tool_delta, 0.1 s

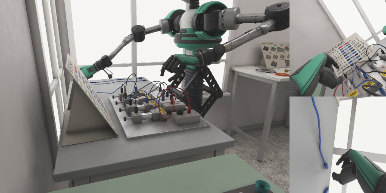R -421 313 1268, -64 64 43, -57 -1 -82, 14, tips 15 26 125, 15 68 126, 6 43 74, -10 40 66, -22 38 59. L 93 175 800, -59 81 -2, 79 59 17, 15, tips 15 -26 124, 15 -68 125, 6 -44 74, -10 -40 66, -21 -39 59. Base. Camera 365, 0 31 95, 100 0 0

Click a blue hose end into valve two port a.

R516499509500500500501t500500500i500500500m500500500r500501500l500500500 L500500500500500500499t500500500i500501500m500500500r500500500l500500500 B500500500
